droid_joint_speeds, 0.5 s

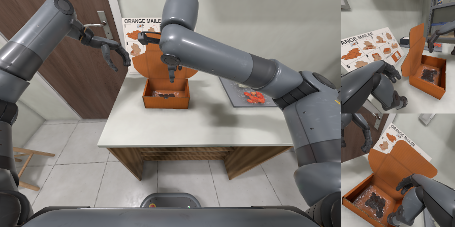R joints 78 44 -52 116 57 -103 79, 551 -6 970, 0 -1 -100, 100 -2 0, 64, tips 17 6 123, 27 87 125, 6 87 125, -16 87 121. L joints 66 63 -37 77 112 -81 -2, 640 223 955, -30 -35 -89, -77 63 1, 48, tips 16 -14 123, 26 -79 125, 6 -79 125, -15 -79 121. Torso joints 473. Base. Head 0 50. Camera 127 0 1223, 64 0 -77, 0 -100 0

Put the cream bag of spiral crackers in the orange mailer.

[-0.19, 0.26, 0.14, 0.21, 0.04, 0.03, -0.09, 0.16, 0.000, -0.020, 0.000, 0.002, 0.020, 0.001, 0.000, 0.020, 0.000, -0.001, 0.020, 0.000, 0.00, 0.00, 0.00, 0.01, 0.00, 0.00, 0.01, 0.50, 0.000, 0.000, 0.000, 0.000, 0.000, 0.000, 0.000, 0.000, 0.000, 0.000, 0.000, 0.000, 0.000, 0.000, 0.000, 0.000, 0.00, 0.00]
